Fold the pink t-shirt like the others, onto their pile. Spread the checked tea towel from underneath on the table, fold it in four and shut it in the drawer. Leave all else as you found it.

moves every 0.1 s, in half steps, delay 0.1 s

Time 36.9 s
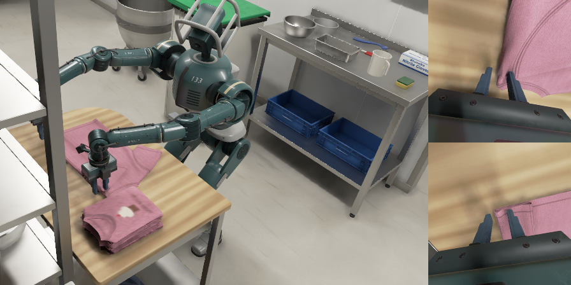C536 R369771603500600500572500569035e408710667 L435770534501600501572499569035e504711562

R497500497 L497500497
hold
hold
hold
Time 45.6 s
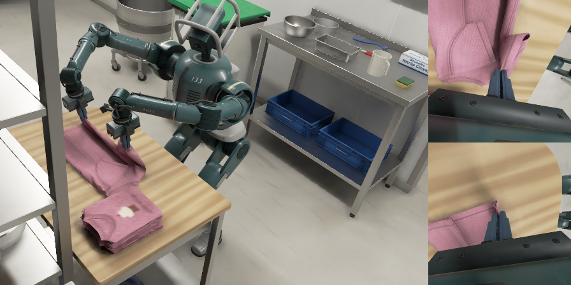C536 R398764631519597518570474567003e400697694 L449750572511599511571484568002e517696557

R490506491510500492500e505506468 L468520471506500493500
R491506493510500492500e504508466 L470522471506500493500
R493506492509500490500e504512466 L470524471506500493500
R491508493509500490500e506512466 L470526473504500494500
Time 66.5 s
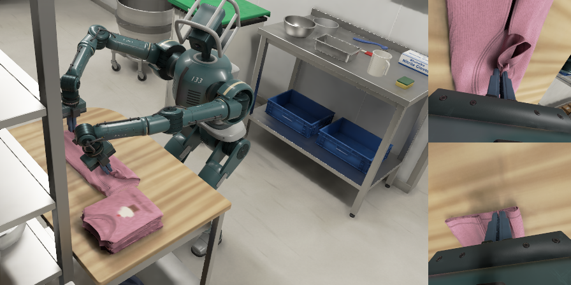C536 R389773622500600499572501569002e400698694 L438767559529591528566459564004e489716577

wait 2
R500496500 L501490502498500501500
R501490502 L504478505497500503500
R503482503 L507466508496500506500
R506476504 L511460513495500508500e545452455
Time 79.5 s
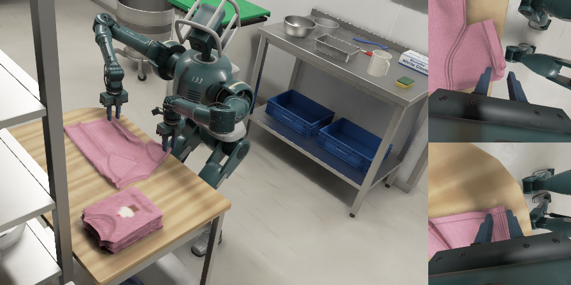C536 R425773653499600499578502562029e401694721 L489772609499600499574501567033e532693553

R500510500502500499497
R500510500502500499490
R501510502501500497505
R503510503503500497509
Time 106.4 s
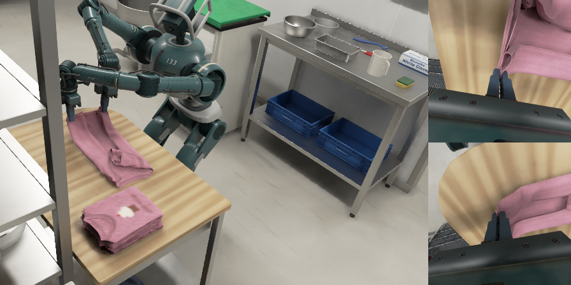C536 R418753636490599489563497422003e392672706 L390752615501600499562499422004e465700609

R522458468506502511500 L521460466509500507500
R522462468506502511500 L522464468509500507500
R518470474505500509500 L519470471507500508500
R514482480505500507500 L513480478504500505500
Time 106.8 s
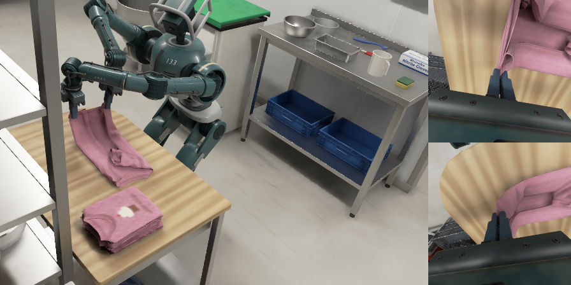C536 R423744630483598494562506422003e400669699 L395744607494600505562508422004e473698602

R507492489 L507490489503500503500
Re512494498
hold
hold
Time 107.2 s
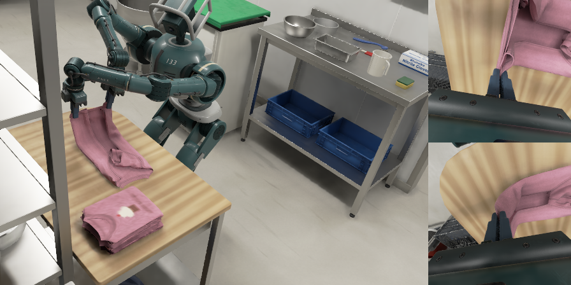C536 R424744629482598494562507421003e402669697 L396744606494600506562509422004e474698601

R500500500
hold
B500503500
B500508500
B500514500
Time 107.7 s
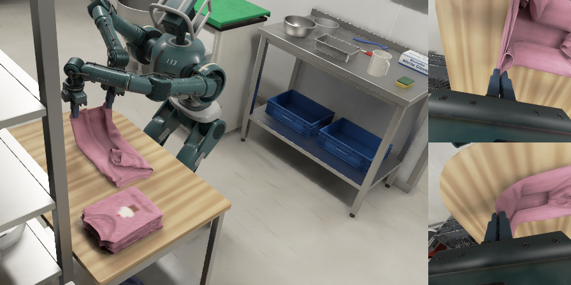C536 R424744628482598494562507421003e403668696 L397744606494600506562509422004e475698600

B500518500
B500523499
B500527499
B500531499
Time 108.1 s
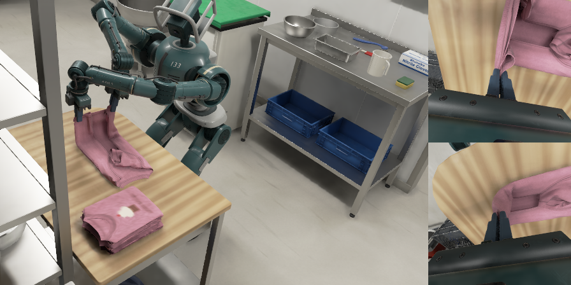C536 R431744621482598494561507421003e410669690 L403744599494600506562509422004e481698593

B501533500
B501535500
B500537499
B500538499
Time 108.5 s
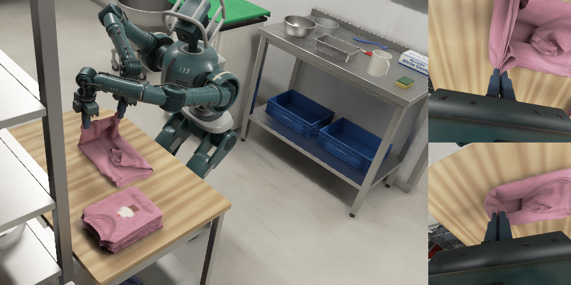C536 R441744610482598494561507421003e420669679 L413744588494600506562509422004e491698582

B500538499
B500536500
B500535499
B501533499
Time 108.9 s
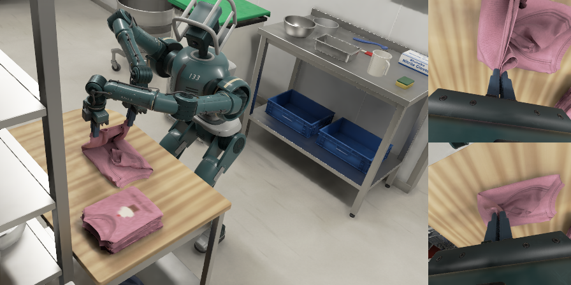C536 R452744598482598494561507421003e430669668 L425744576494600506562509422004e502698571

B501531499
B500528500
B500523500
B500519500
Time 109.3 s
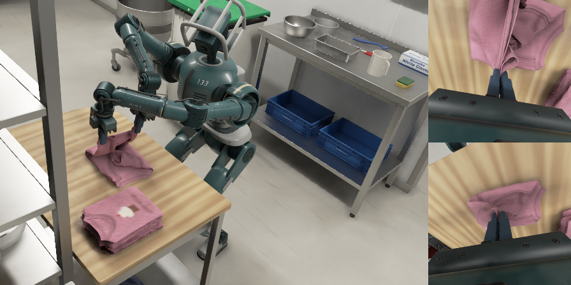C536 R459744590481598495561507421003e439669659 L431744569494600506562509422004e510698562

B500514500
B500509500
hold
hold
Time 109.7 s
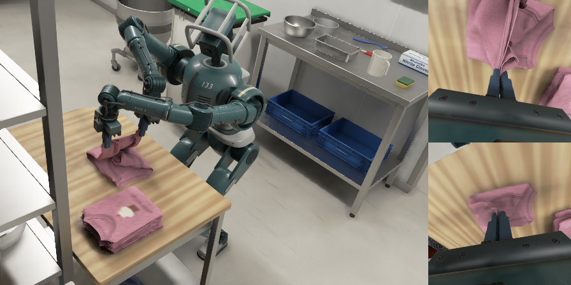C536 R462744587482598495561507421003e441669656 L434744565494600506562509422004e512698559

hold
hold
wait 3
R502506495503500501500 L502506495503500501500
R505514490504502505500 L507514489506500504500
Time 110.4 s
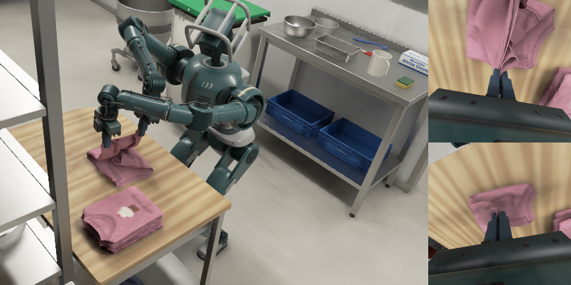C536 R462744587481598495561507421003e442669656 L434744565494600507562509422004e513698559

R509522484507502508500 L511522483507498508500
R512526481510502509500 L512528481510498509500
R514532480511502511500 L513532478511500511500
R514534480511502511500 L513534478512500510500
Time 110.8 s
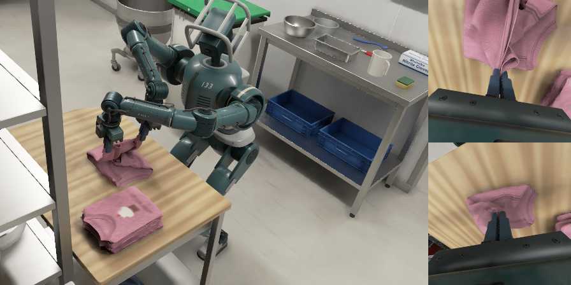C536 R464749583475597501559516421003e447672647 L437750561487598513561518423004e519703553

R513534482510502509500 L514532480510500509500
R511534483510502509500 L511534483510500509500
R511534483510502509500 L511534483510500509500
R511534483510502509500e518542463 L512536481510500509500
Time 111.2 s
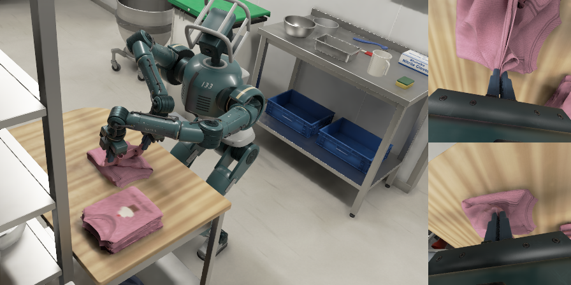C536 R467756580469595508557525422003e454678639 L439756558482596519560527425004e525709548

R511536483507502508500e510552464 L511536483510500509500
R509536484507502508500e509554467 L510536486510500509500
R508530488507502506500e512544474 L507530489507498508500
R506520493504502505500e508530482 L506522493504500505500e514510492
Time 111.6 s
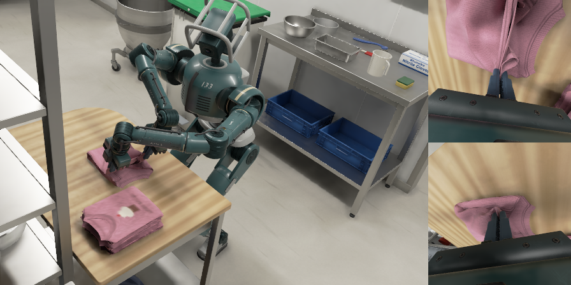C536 R469763577464592514554533423003e456689632 L441763554476593526558536427004e530715545

R503510497 L503510497
R501504497501500502500
hold
L500502500
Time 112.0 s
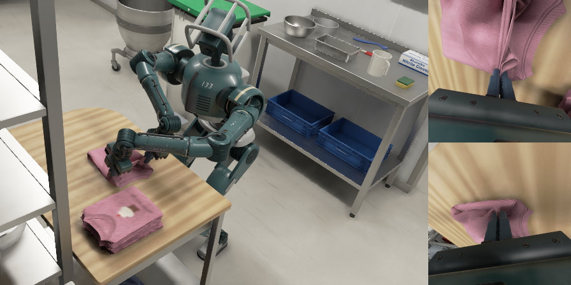C536 R469765576462591516553535423003e457691631 L442765554474593527557537427004e531715544

hold
hold
R501502497499500498510 L503502497500500500510
R504506494497498497523e489512500 L504506494499500498522
R507508491493498494500 L508508488496500495500
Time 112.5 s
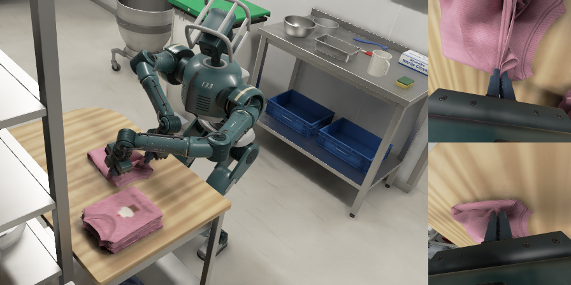C536 R470765576463592515553534423011e456692631 L442766553474593527557537427009e531715544

R512508487492498490500 L511508485493500494500
R514504482489498489500 L514504482490500491500
R516502479490498491500 L516502481488500490500
R514502482488498492500 L513502482487500488500
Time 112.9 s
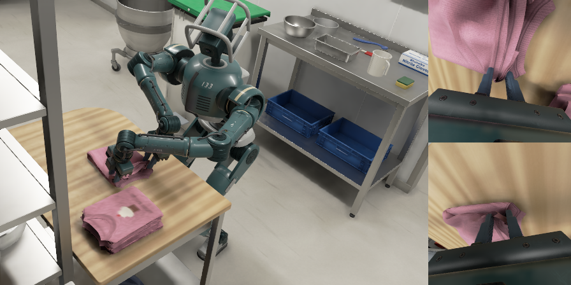C536 R472767573469595509557526422026e454693631 L445767550480595522559530425026e531714544

R513502484488498490500 L511502485487500488500
R509500490489496489500 L509500490487500488500
R506498493489496489500 L504496494489500487503
R503490497489498489500 L501490497489500489500
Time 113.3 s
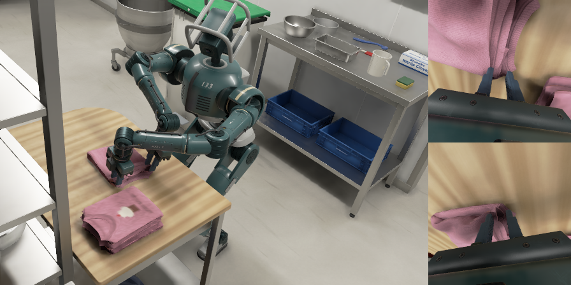C536 R475767570476597501560516421026e451693633 L447767547488598512561517423026e528712546

R500484500490498491503 L502484499490500491500
R500478500491498493500 L500480500491500493500
R501478502493498494500 L500478500493500494500
R500480500496498495500 L500480500496500495500
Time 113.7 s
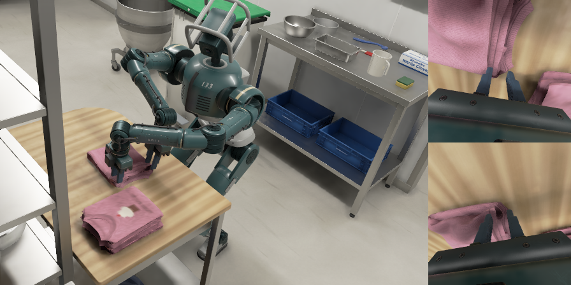C536 R475763570482598493561506421029e446691636 L447764547494600506562508422029e525708548

R500480500497500497500 L500478500497500497500e494480507
R500480500497500497500 L500478500497500497500
R500480500e499486509 L500478500
R500484500e502488506 L500484500499500498500
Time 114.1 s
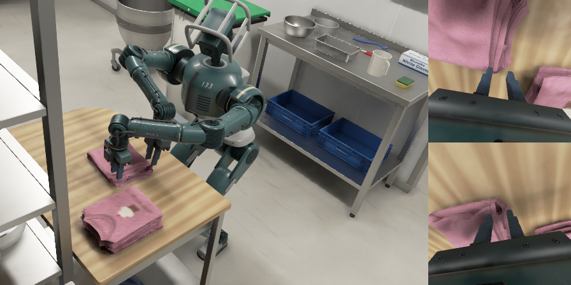C536 R475759570485598491562502422029e445688638 L447759547497600503563504422029e524705549

R500488500e501492504 L500488500
L500494500
R498498501499500498500
R500500500
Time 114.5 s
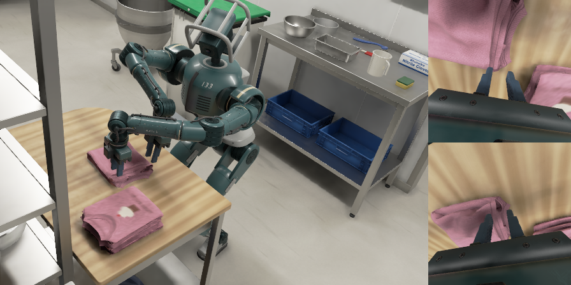C536 R475757570485598491562502422029e445687638 L447757547497600503563504422029e524704549

hold
R499500503500500500503 L499500503498500501504
R490498512499500498500 L488498513494498502500
R476494528497502497505 L476496528490498502507
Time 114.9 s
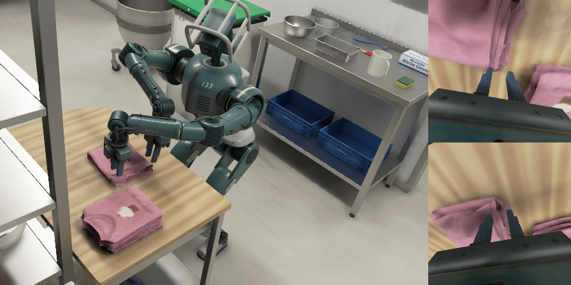C536 R475757570486599491562502422032e444687639 L447757547497600502563504422033e523704550

R460492547493504494500 L460496547486498503500
R450494560493504492505e435484567 L450496560484496504505
R445496564494502489500e433488577 L446496565484496502500
R446498565494502489500e435494582 L446498565485496499500
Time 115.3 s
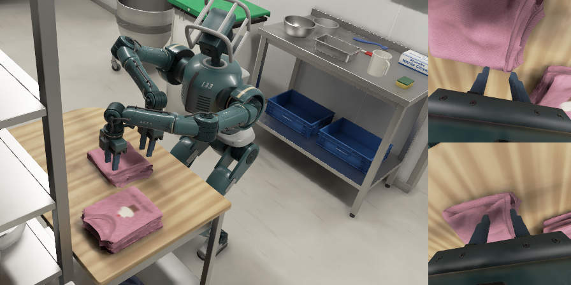C536 R466756580490599486560495420043e431684652 L438756558495600492564497424042e514702557

R444504566492502490500e436504586 L446504567487494494500
R444510566492502490500e441510588 L446510567489494493500
R446516565492500490500 L448514567489494493500
R449520562490500491500 L450518561491496493500
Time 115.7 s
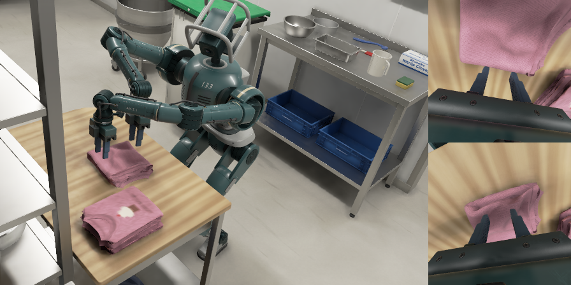C536 R454757594497598481558486420043e418686671 L426757572499599483567488427042e500703572

R459520550493500492500 L460518552493496492500
R470516535496500495500 L471514537494498496500
R485508516 L486508518497498499500
R496502506500500500500
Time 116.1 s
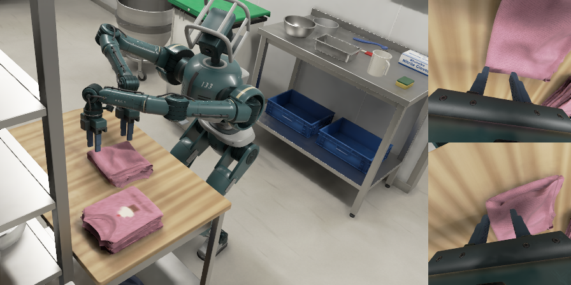C536 R446760603502597476558479421043e413690683 L419760581504597478568481429042e491707585

L498500501500500500500
hold
L500500500
R499502498
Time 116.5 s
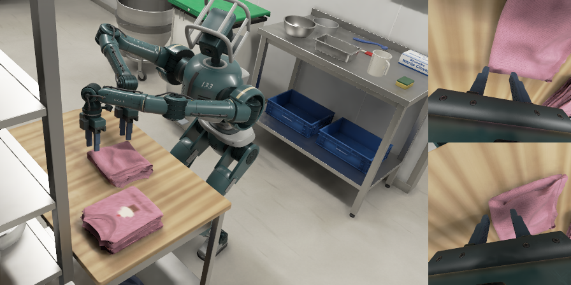C536 R446761604502597476558479421043e412690683 L419760582505597478568481430042e491707586

R497506499 L499506503
R498512501 L497512503
R496520501 L496520506
R496528501 L496524508
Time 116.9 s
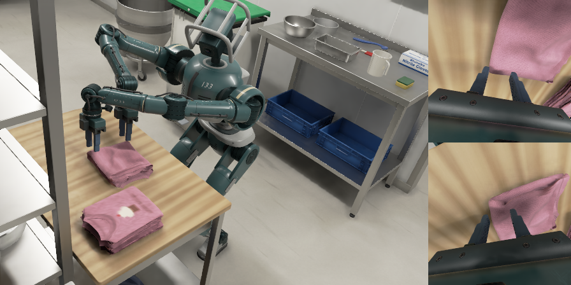C536 R446762604502597476558479421043e412692683 L418762582504597478569481430042e491708587

R496530500e497508497 L498526507
R497530499e498508494 L500528504
R501530497e498512490 L502528499
R503530497e498512490 L504528499e502504495
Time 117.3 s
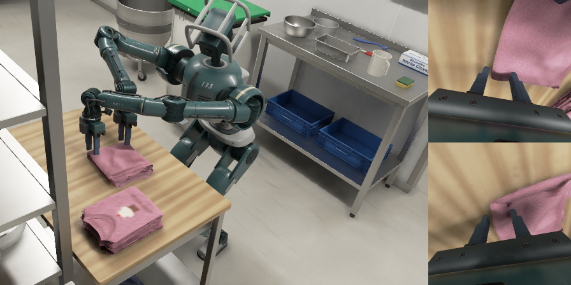C536 R445769604502597476558479421043e412694681 L418768583504597478568481430042e490711587

R502522495e499508492 L505522496
R501516497e500506494 L503514497
hold
R500506500
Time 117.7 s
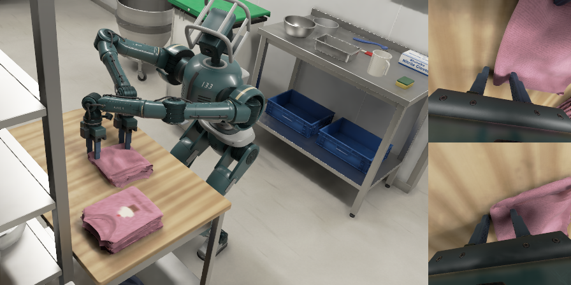C536 R445772603502597476558479421042e412695680 L418771583504597478568481430042e491711586

hold
hold
R501506497500500500494 L503508497499500498495
R501506497500500500489 L503508497499500498489
R502506495 L504506494
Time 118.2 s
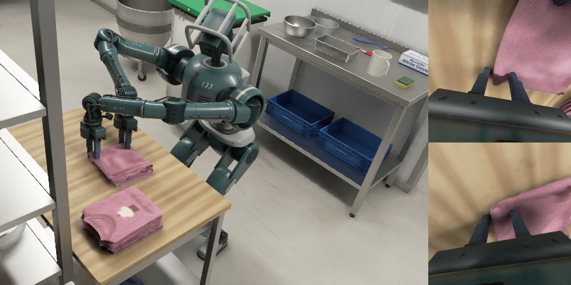C536 R446772603501597476558480421033e412695680 L419771583504597478568481430032e491711585

R502504495499500498492 L504506494500500500494
R502504495 L504506494
R503504497500500500494 L501506497500500500494
L500506496
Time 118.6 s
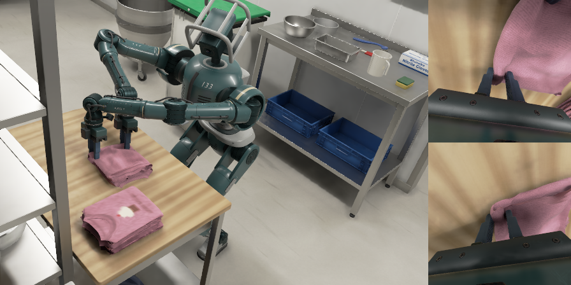C536 R446772602502597475558479421021e412695679 L420771582504597478569481430021e491711584

R502506499500500500494 L501506497502500499493
R501506497 L503506497
R501506497502500499493 L503508497500500500493
R501506497 L502508495
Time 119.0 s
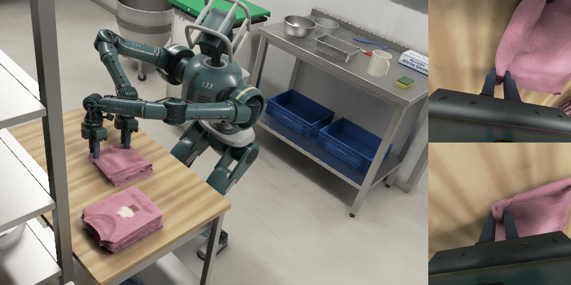C536 R447772601502597475558478421014e412695678 L420771582504597478568481430012e492711583

R501506497502500499493 L500508496500500500495
R501506497 L500508496
R501508497502500499495 L500510496502500499495
R500508500502500499495 L500510496500500500495
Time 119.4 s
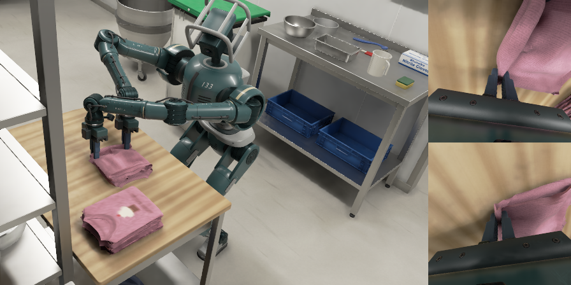C536 R447772601502597475558478421008e412695678 L420771581504597478568481430009e492711583

L501510497500500500500
hold
hold
hold
R501498497 L500498496
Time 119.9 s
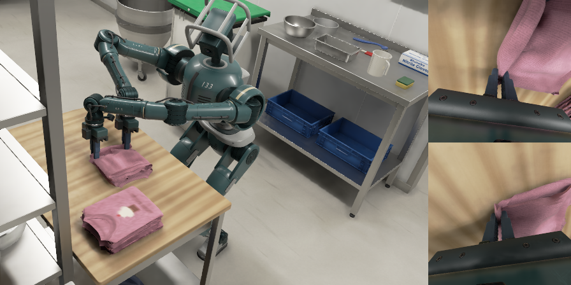C536 R447772601502597475558478421008e412695678 L420771581504597478568481430009e492710582

R503486497503500501500 L502486495502500499500
R507470495 L504472492503500501500
R508456493503500503500 L505458492
R509450490 L509450490503500503500
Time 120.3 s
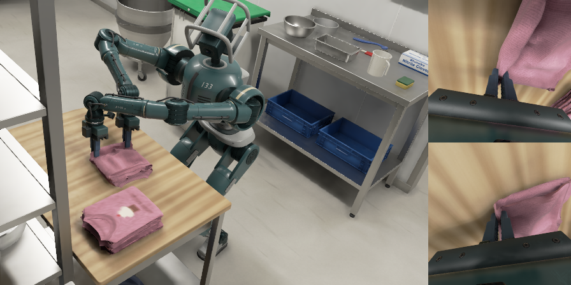C536 R448766600501597477558480421008e413692677 L421765580504598479568482429008e494708580

R510450488503500503500e515468490 L508450488
R512452487 L510452486503500503500
R514452486503500503500 L510454488503502503500
R513454484 L511452485
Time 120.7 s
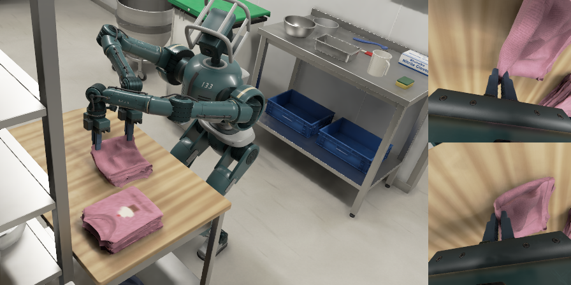C536 R450756597499598479558483420008e417687674 L423755577501598481568486428008e497702576

R513456484503502503500 L511454485503500503500
R513454484503502503500 L513454482503500503500e520470484
R515454484503500503500 L514456482503500503500
R514454482503500503500 L514454482503500503500
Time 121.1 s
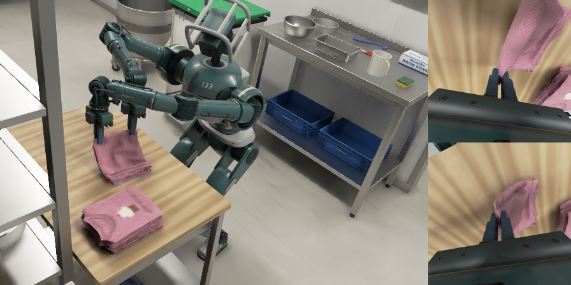C536 R453746594497598481558486420008e421682671 L426745574499599483569488428008e501696573

R514456482503500503500 L514456482503500503500
R515458484503500503500 L516456479503500503500
R513458484503500503500e525474482 L518456478503500503500
R515458484503496503500 L518458478501498504500
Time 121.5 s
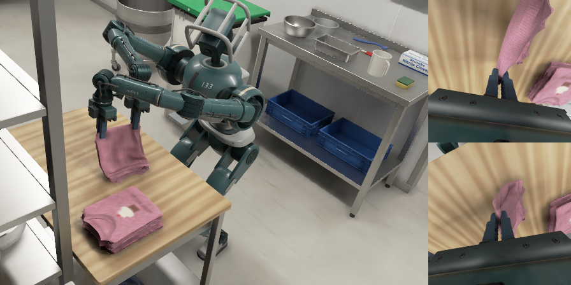C536 R456737590495598483558489419008e425678666 L429736570497599486569492428008e505692569

R515460484501494504500 L519462478501494504500
R515462484502492506500 L521462477503492503500
R516462485502490506500 L522462474503490503500
R516462485504488505500 L524464474501488504500
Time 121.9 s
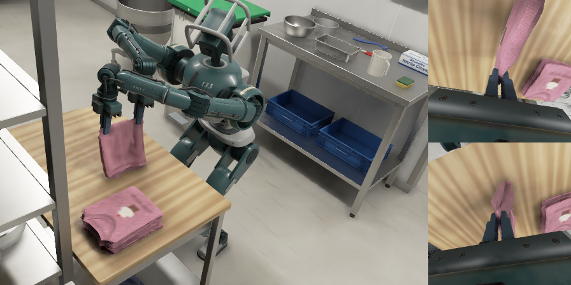C536 R460729586492598485563493423008e430674663 L434727565495599487573495431008e510689566

R512462487502486506500 L522462474502486506500
R511464489502482506500 L522462474502482506500e527478488
R506464493502480506500 L524464474502480506500e526478490
R499466498503476507500 L522466479500478506500
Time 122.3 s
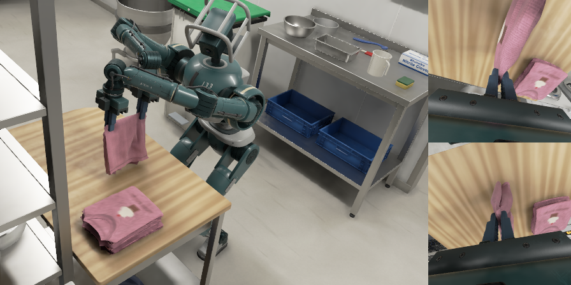C536 R462721584490598485572497431008e434672660 L439719559492599488581499441008e516685563

R493470503503474507500 L522470483500476506500
R489474506503474507500 L519474489501474504500
R486478508502472506500e496492512 L517480489501472504500
R484482508500472506500 L514482492500472504500
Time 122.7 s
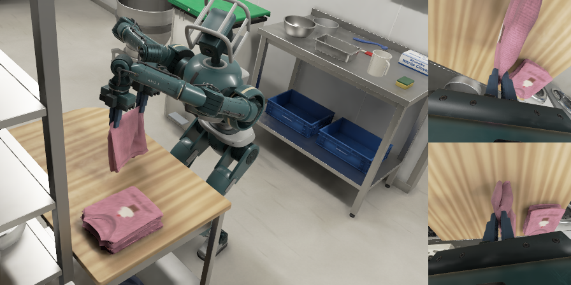C536 R460715585488598485584502446008e434671661 L443714557491599487590503457008e520682561

R484484508500472506500 L515484494500474504500
R485486510500472506500 L516486496500474504500
R484488508502474506500 L516486496500474504500
R484488508502474506500 L514486497500472504500
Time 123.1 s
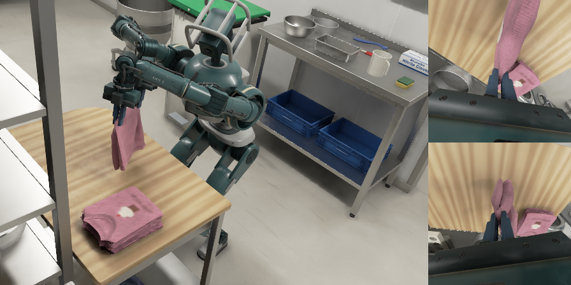C536 R456712587488598483593505464007e432671664 L446711556490598485597506475007e524680560

R484488508502472506500 L514488497501472504500
R482488509501472508500 L513490500502474506500
R482488509501472508500 L511490502500474506500e516488498
R484490508500472506500 L511490502500474504500e513488501
